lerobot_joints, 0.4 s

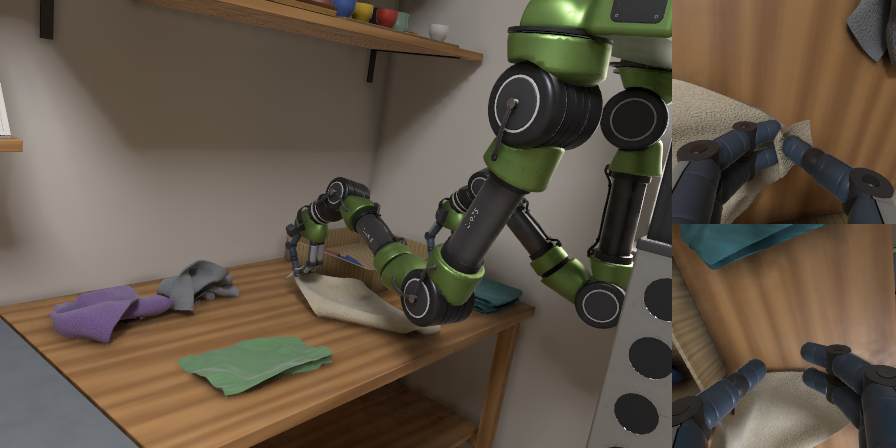R joints -12 -9 140 -16 -85 -161, 437 -180 135, 14 0 -99, -97 20 -14, 28, tips 0 -23 146, 12 22 146, -12 22 147. L joints -17 17 97 -15 -63 -162, 656 83 84, 22 0 -97, 97 1 22, 0, tips 0 7 142, 12 -11 146, -12 -10 145. Torso joints 588. Base. Camera -286 1082 533, 63 -74 -23, -74 -66 13
{"right_j1.pos": -12.3, "right_j2.pos": -9.3, "right_j3.pos": 139.9, "right_j4.pos": -16.5, "right_j5.pos": -85.1, "right_j6.pos": -160.9, "right_grip.pos": 22, "right_thumb_x.pos": 0.0, "right_thumb_y.pos": -23.0, "right_thumb_z.pos": 145.7, "right_index_x.pos": 11.5, "right_index_y.pos": 21.7, "right_index_z.pos": 146.4, "right_middle_x.pos": -11.5, "right_middle_y.pos": 21.9, "right_middle_z.pos": 146.6, "left_j1.pos": -17.0, "left_j2.pos": 17.2, "left_j3.pos": 96.8, "left_j4.pos": -15.5, "left_j5.pos": -63.0, "left_j6.pos": -162.2, "left_grip.pos": 0, "left_thumb_x.pos": 0.0, "left_thumb_y.pos": 7.2, "left_thumb_z.pos": 142.2, "left_index_x.pos": 11.5, "left_index_y.pos": -10.6, "left_index_z.pos": 145.6, "left_middle_x.pos": -11.5, "left_middle_y.pos": -9.8, "left_middle_z.pos": 145.1, "t1.pos": 587.7, "forward.pos": 0.0, "left.pos": 0.0, "turn_left.pos": 0.0}

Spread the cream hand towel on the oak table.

{"right_j1.pos": -20.7, "right_j2.pos": -10.5, "right_j3.pos": 139.7, "right_j4.pos": -20.8, "right_j5.pos": -85.4, "right_j6.pos": -156.6, "right_grip.pos": 22, "right_thumb_x.pos": 0.0, "right_thumb_y.pos": -23.2, "right_thumb_z.pos": 145.6, "right_index_x.pos": 11.5, "right_index_y.pos": 22.0, "right_index_z.pos": 146.5, "right_middle_x.pos": -11.5, "right_middle_y.pos": 21.8, "right_middle_z.pos": 146.6, "left_j1.pos": -12.4, "left_j2.pos": 24.3, "left_j3.pos": 80.5, "left_j4.pos": -12.7, "left_j5.pos": -59.0, "left_j6.pos": -162.5, "left_grip.pos": 0, "left_thumb_x.pos": 0.0, "left_thumb_y.pos": -6.7, "left_thumb_z.pos": 134.8, "left_index_x.pos": 11.5, "left_index_y.pos": 2.6, "left_index_z.pos": 140.0, "left_middle_x.pos": -11.5, "left_middle_y.pos": 1.8, "left_middle_z.pos": 139.8, "t1.pos": 587.8, "forward.pos": 0.0, "left.pos": -0.1, "turn_left.pos": 0.0}
